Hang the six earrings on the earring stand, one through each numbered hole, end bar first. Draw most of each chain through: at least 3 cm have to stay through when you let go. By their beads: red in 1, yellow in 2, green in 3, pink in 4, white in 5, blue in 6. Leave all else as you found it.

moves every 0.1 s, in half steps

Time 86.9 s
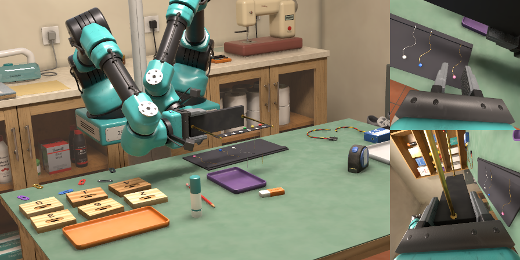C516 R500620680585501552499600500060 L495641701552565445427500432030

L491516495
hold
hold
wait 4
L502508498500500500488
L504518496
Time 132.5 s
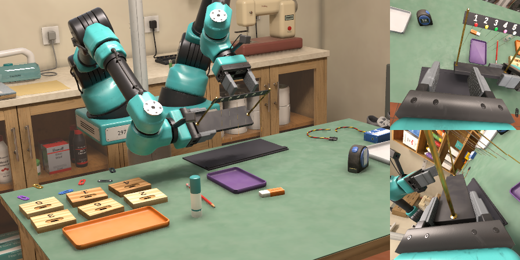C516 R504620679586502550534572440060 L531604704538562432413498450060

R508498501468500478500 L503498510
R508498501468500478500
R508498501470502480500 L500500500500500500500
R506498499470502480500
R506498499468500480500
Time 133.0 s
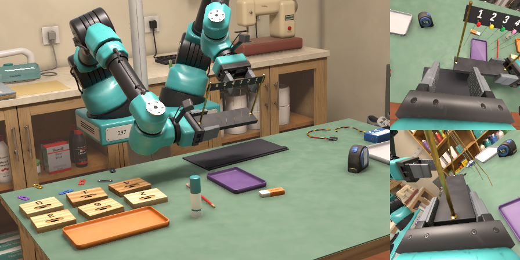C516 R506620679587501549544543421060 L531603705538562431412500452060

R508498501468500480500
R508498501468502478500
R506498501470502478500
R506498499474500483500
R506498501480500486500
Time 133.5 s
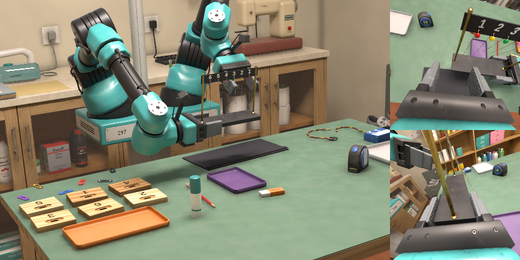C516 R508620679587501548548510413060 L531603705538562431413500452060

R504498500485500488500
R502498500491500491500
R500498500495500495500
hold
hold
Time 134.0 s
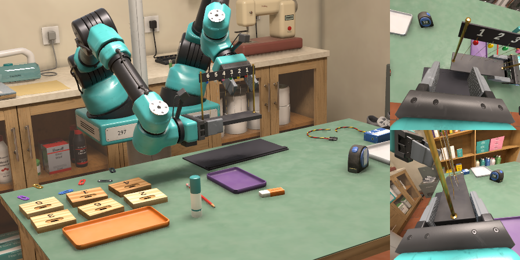C516 R509620679588501548548499412060 L531603705538562431413500452060

hold
hold
hold
L505502495500500500460
L507504489
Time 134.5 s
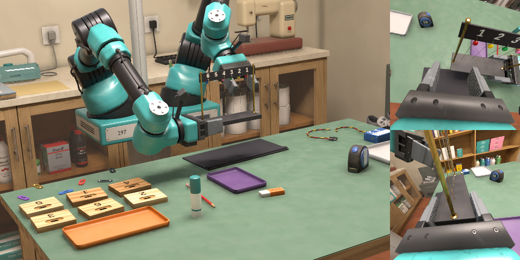C516 R509620679588501548548499412060 L532604705538562431413500452054

L510508483
L513508477
L517512472
L520512468500498502500
L517510472
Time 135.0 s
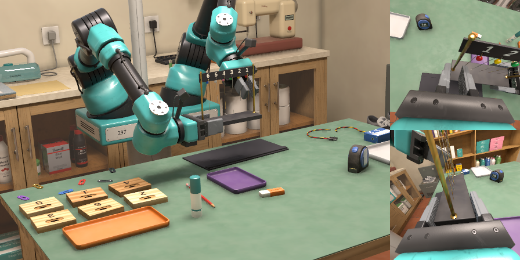C516 R509620679588501548548499412060 L536606698538562431413499451020

L513508475
L510506481
L507502489
L505500495
hold
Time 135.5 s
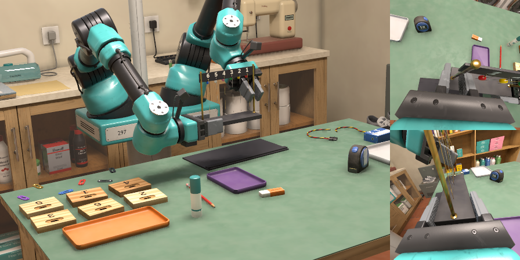C516 R509620679588501548548499412060 L538608694538562431413499451020

hold
L498500500500500500480
hold
hold
hold
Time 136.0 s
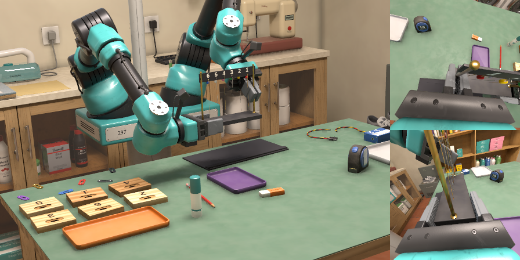C516 R509620679588501548548499412060 L538608693538562431413499451005

hold
hold
hold
hold
R500498500502500498524
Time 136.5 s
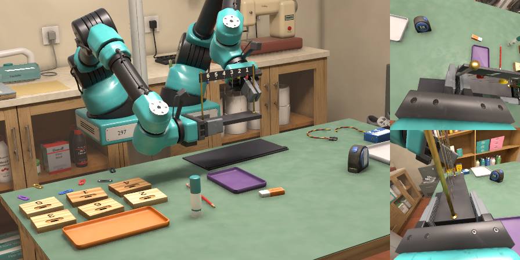C516 R509620679588501548548499412060 L538608693538562431413499451005

hold
hold
hold
hold
hold
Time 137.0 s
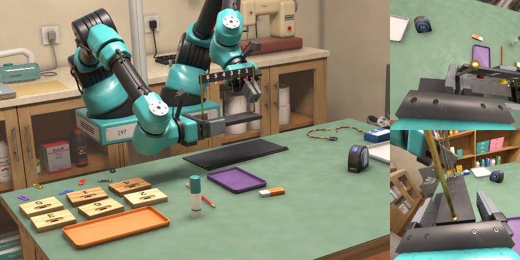C516 R509620679588500548548499412084 L538608693539562432413500451005

hold
hold
R494500497
R487500492
R476500485
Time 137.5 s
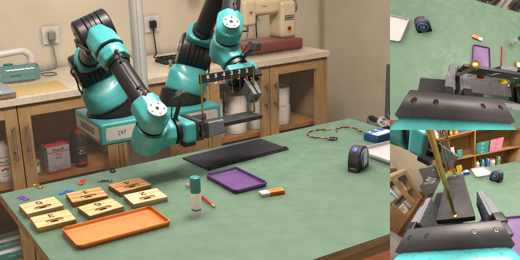C516 R507620679588499548548499412084 L538608693539562432413500451005

R464500480 L500498502
R451500474 L506500499
R441500467 L515506494
R441500467 L528514487
R447500472 L543518481
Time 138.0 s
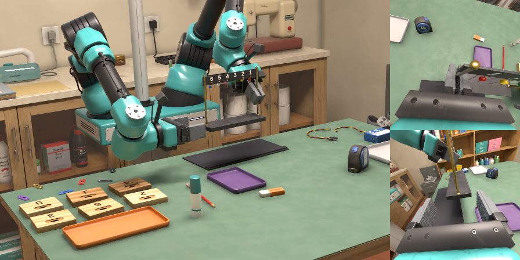C516 R494620671588500548548499412084 L541610692539562432413500451005

R460500479 L559526477
R472502485 L570532470498502500500
R485500490 L574538468
R493500495 L570542470
L562548473
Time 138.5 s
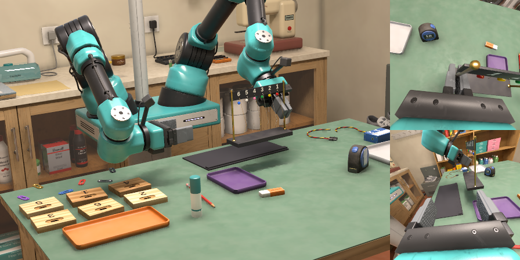C516 R487620667588500548548499412084 L560620684539562432413501451005

L553554478
L540556483
L530556487
L517548492
L511538495
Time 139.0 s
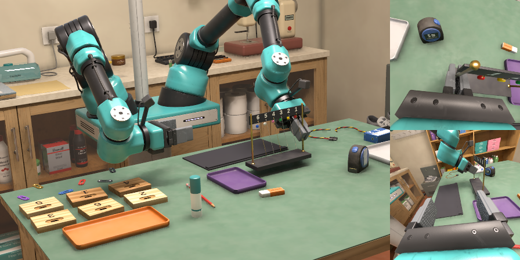C516 R487620667588500548548499412084 L571635680539562431413501451005

L502526498
L500514500
L498508500
hold
hold
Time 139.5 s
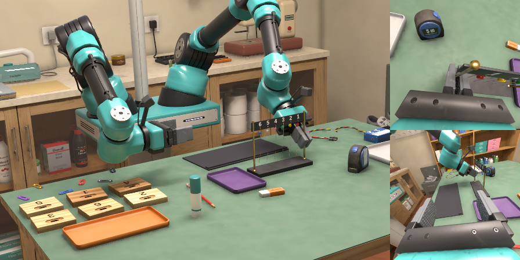C516 R487620667588499548548499412084 L571639679538562431413500451005

L498504500
hold
hold
L500500500
hold
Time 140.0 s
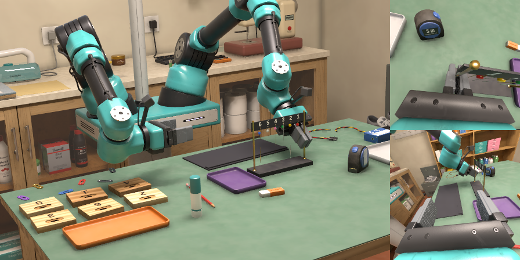C516 R487620667588499548548499412084 L571639679538562431413500451005

hold
hold
L500500500500500500517
L498502500
hold
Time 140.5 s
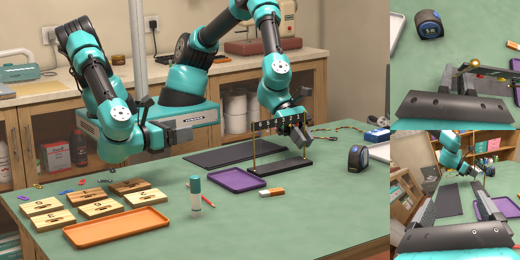C516 R487620667588499548548499412084 L571639679538562431413500451020

hold
hold
hold
L500500504
L495498509
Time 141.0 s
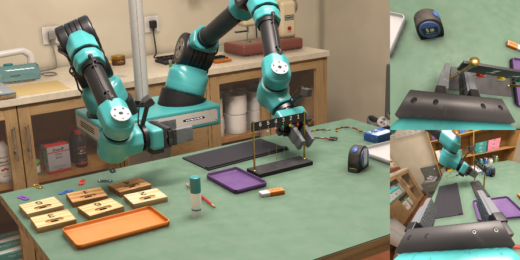C516 R487620667588499548548499412084 L571639680538562431413500451022

L490494519
L485488528
L479480540498500498500
L474470547496500498500
L470460553494500497538
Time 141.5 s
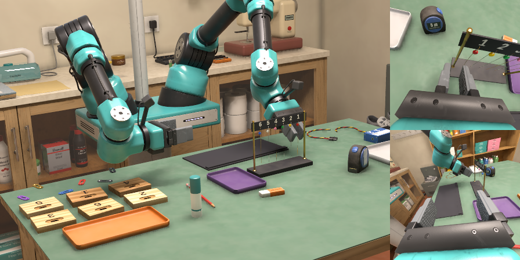C516 R487620667588499548548499412084 L566635689539560430412500452022

L469450555494500497500
L470444553495500495500
L472444547493500495500
L479454538494498497500
L487466527496498498500
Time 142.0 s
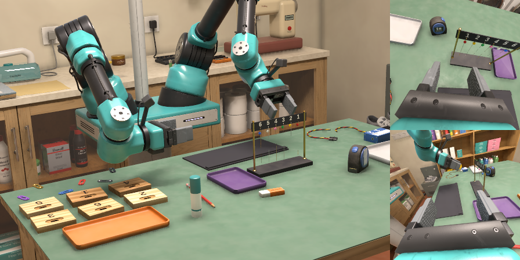C516 R487620667587499548548499412084 L558620702541554426412500452060

L492478517
L495490507498500500500
hold
hold
hold
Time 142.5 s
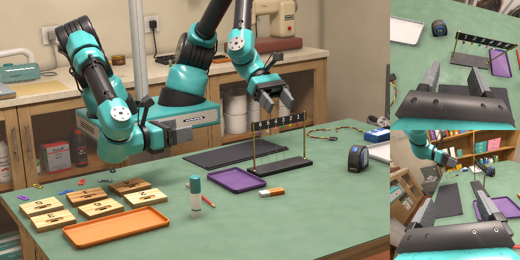C516 R487620667588499548548499412084 L557618704541553426413500451060

hold
hold
hold
hold
hold
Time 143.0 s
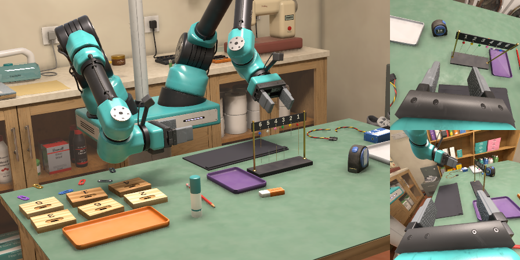C516 R487620667588499548548499412084 L557618704541553426413500451060

hold
hold
hold
hold
hold
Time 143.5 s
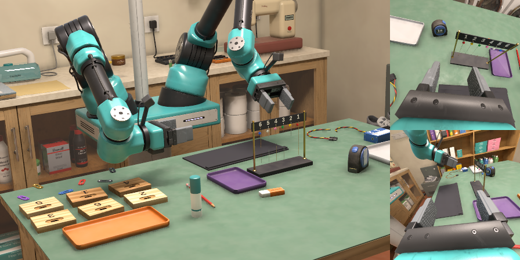C516 R487620667588499548548499412084 L557618704541553426413500451060

hold
hold
hold
hold
hold
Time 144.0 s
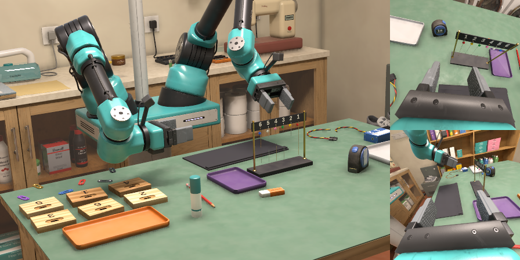C516 R487620667588499548548499412084 L557618704541553426413500451060

done
